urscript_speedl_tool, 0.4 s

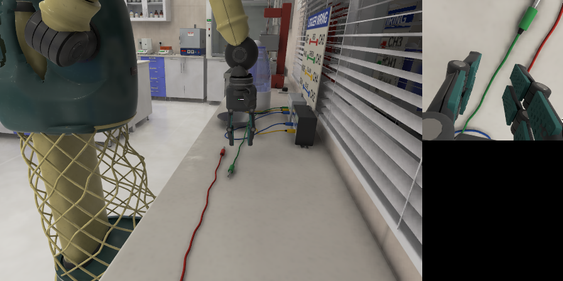R 89 271 700, 5 100 0, -100 5 8, 40. Base. Camera 1243, 0 38 93, 100 -1 0

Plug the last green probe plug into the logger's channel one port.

speedl(in_tool([0.134, 0.055, 0.012, -0.10, -0.01, 0.40]), a=5)
rq_move(153)
set_base([0.000, 0.000, 0.000])
